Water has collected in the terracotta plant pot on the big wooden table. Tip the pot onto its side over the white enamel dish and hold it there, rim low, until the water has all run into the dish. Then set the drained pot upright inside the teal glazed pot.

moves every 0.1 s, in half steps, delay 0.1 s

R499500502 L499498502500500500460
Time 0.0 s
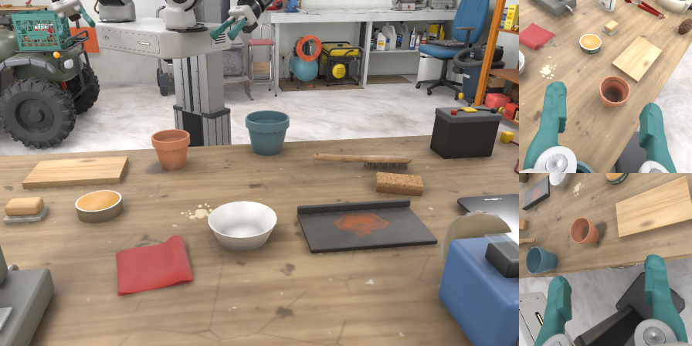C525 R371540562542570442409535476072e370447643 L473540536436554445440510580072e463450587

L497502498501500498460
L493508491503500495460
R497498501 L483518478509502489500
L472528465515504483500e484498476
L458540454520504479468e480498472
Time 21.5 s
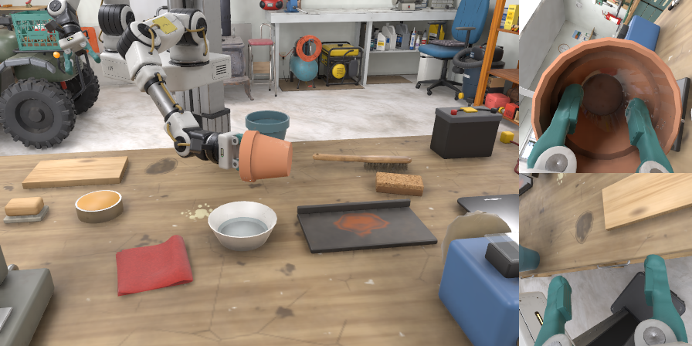C525 R371565562542570442409535477072e370472643 L501585446581493442497599484043e421542528

L509480575479474527500e482442510
L509482578477474526500
L509482578477474526500
L507484581479472527500
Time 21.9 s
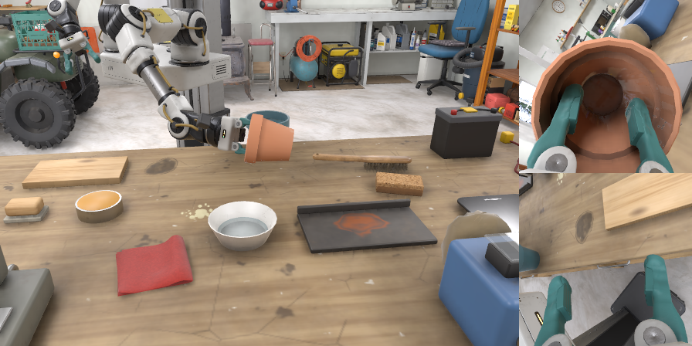C525 R371565562542570442409535477072e370472643 L502581460590502457483593469043e417531530

L507486581479474527500
L507488586479472527500
L507490586479474527500
L505490585479474527500
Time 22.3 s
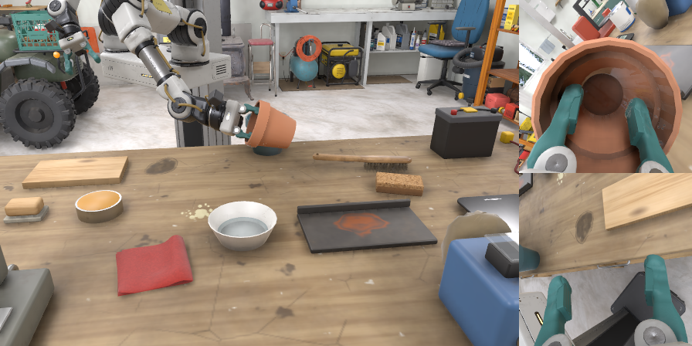C525 R371565562542570442409535477072e370472643 L504579475595515472473584452043e415519533

L505490585479474527500
L504492586479472527500
L503494588479472527500
L504494586479474527500
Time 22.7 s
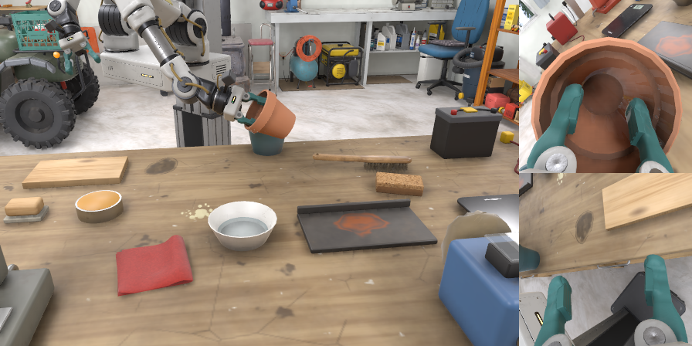C525 R371565562542570442409535477072e370472643 L505578491594530485468570436043e416507539

L504496586481474528500
L503498584481474528500
L502498583479472527500
L502498583479472527500
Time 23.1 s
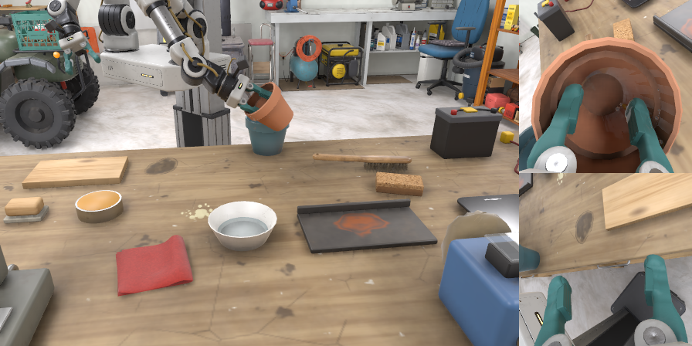C525 R371565562542570442409535477072e370472643 L505578507588547496468554422043e420496545

L500498582479474527500
L499500579479474527500
L499502576479474527500
L500502574481474528500
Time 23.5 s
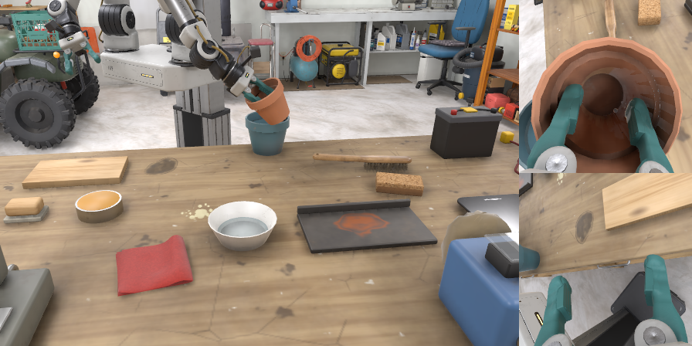C525 R371565562542570442409535477072e370472643 L505578523578563503474536410043e427486554

L499504572481474528500
L498504569481474528500e559462568
L496504565479474527500
L496502561479474527500
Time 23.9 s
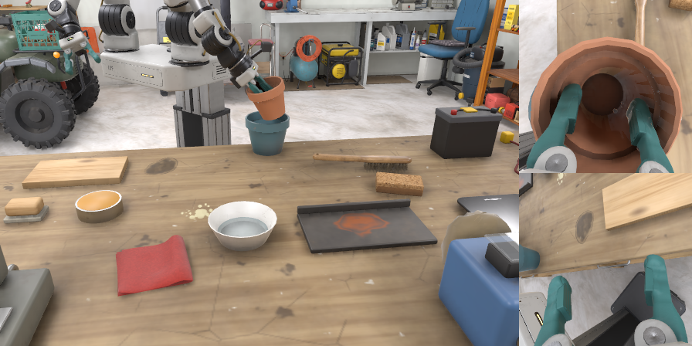C525 R371565562542570442409535477072e370472643 L505580536564577506485520403046e437478565

L497504556479474527500
L497504547483478525500
L498504538486482520500
L497502524490486513500
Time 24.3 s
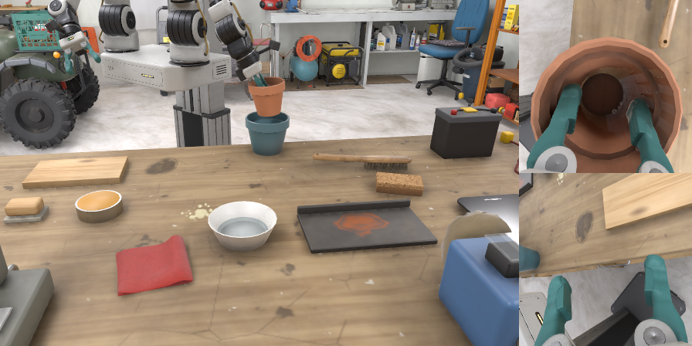C525 R371565563542570442409535477072e370472643 L505581547547588504500505400046e446473578

L496500514493492508500
L498498508498496503500
hold
hold
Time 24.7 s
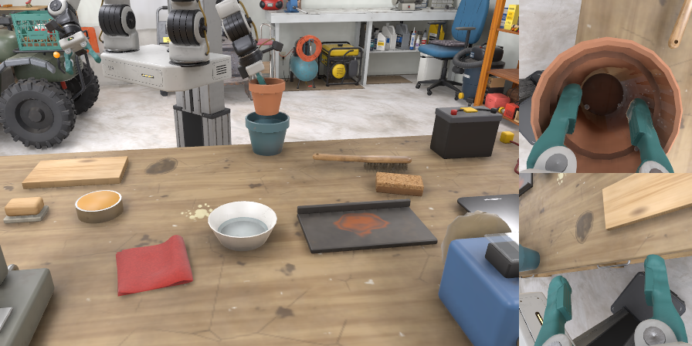C525 R371565562542570442409535477072e370472643 L505582550541591502506500400046e448473582

L497496501500500500500
hold
hold
L499498502
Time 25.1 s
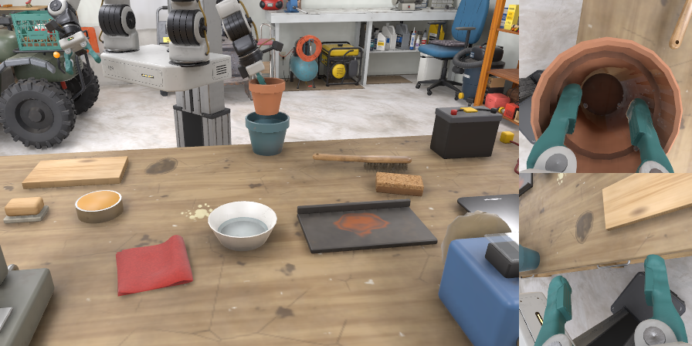C525 R371565562542570442409535477072e370472643 L505582550541591503506500400046e448473582

hold
hold
hold
L499496502
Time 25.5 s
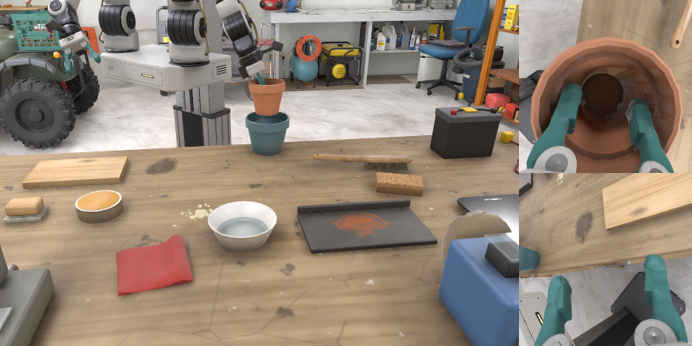C525 R371565562542570442409535477072e370472643 L505582550541591503506500400046e448473582

hold
hold
L499506502
L499520502
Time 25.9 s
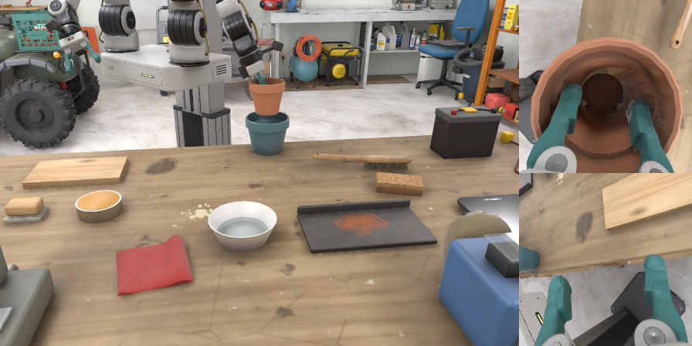C525 R371565562542570442409535477072e370472643 L505582550541591503506500400046e448473582

L500542500
L497562501
L496574502
L498576503
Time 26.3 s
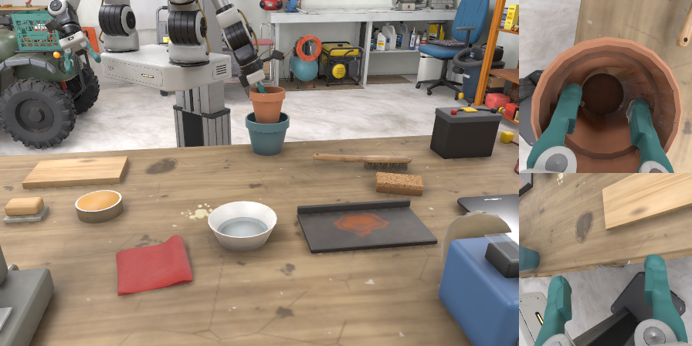C525 R371565563542570442409535477072e370472643 L505590550541591503506500400046e446476568

L498568503
L498558503
L496546502
L496534502
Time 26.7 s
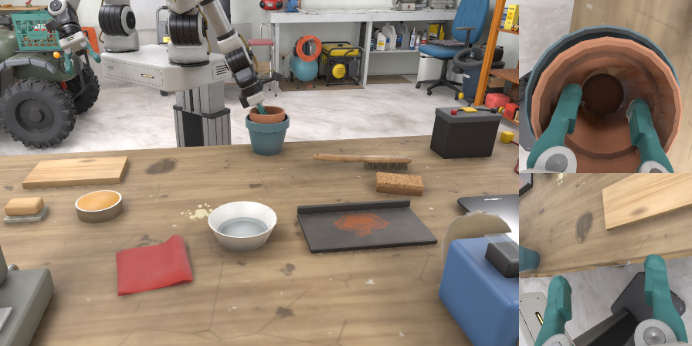C525 R371565562542570442409535477072e370472643 L505605550541591503506500400046e447488548

L496522502
L499514502500500500490
L498506503500500500490
L498502503500500500490
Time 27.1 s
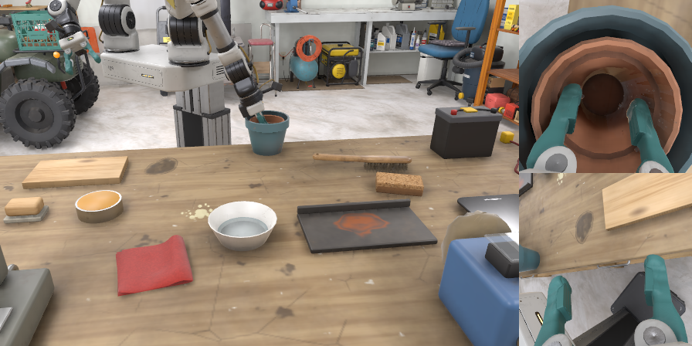C525 R371565562542570442409535477072e370472643 L505611550541591503506500400046e447494542

hold
L499502502499500502493
hold
L499498502
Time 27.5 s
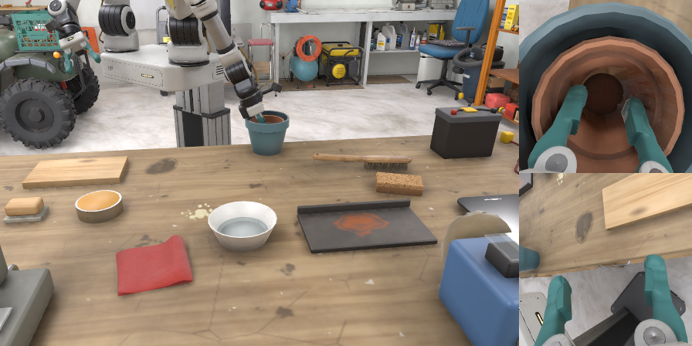C525 R371565562542570442409535477072e370472643 L504611550541591503506500400036e447495541

hold
hold
hold
hold
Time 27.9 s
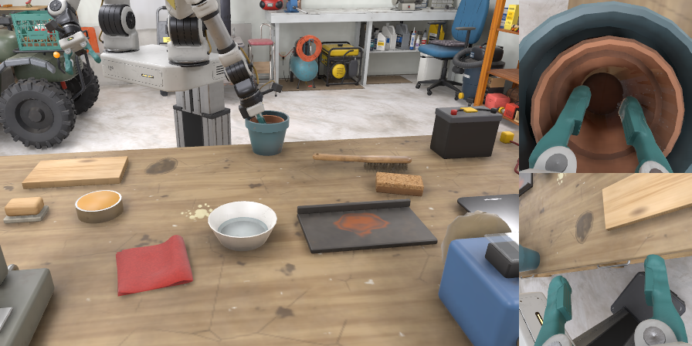C525 R371565562542570442409535477072e370472643 L504611550540591503506500400030e448495542

hold
L498486503
L495468501
L488440500
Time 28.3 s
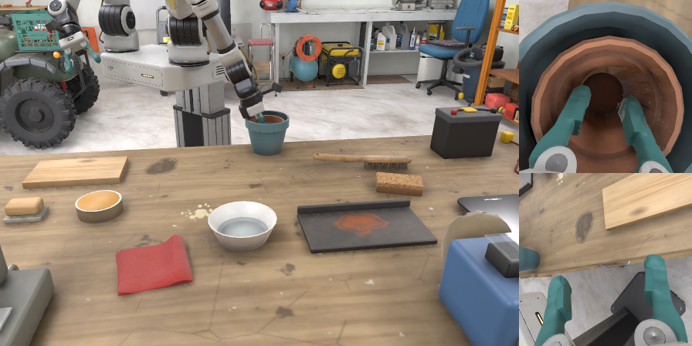C525 R371565562542570442409535477072e370472643 L504611550540591503506500400030e448494542

L487434499
L490454501
hold
hold
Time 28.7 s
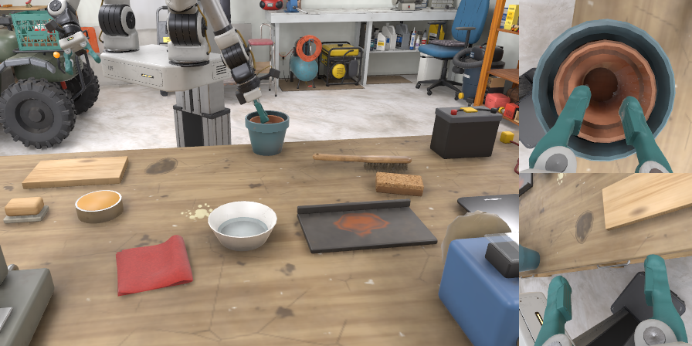C525 R371565563542570442409535477072e370472643 L502600550540591502506500400030e445483554

hold
L499498502
L498494503
L501484503
